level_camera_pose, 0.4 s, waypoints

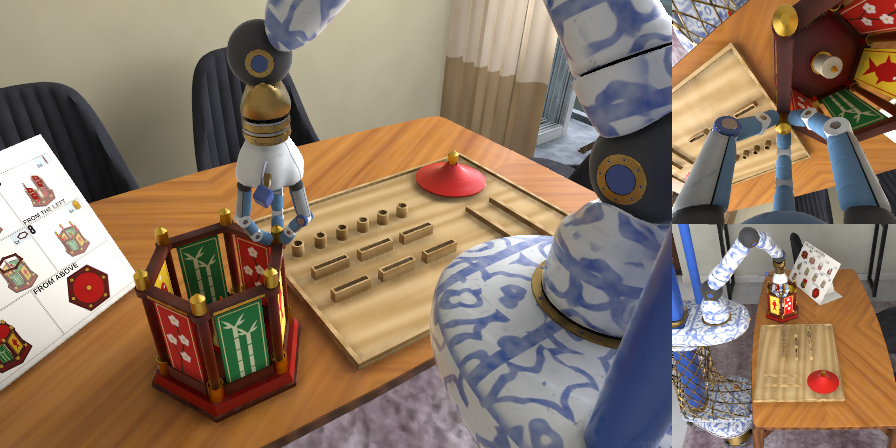R -91 426 602, 0 100 1, -88 -1 48, 15, tips 0 -15 146, 13 7 146, -15 8 146. Base. Camera 1366, -1 57 82, 100 1 0
R477607401500600501412499548015t500500500i500500500m500500500 B500500500

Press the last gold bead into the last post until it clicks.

R478602401500600501412499548040t500486500i513508500m488507500
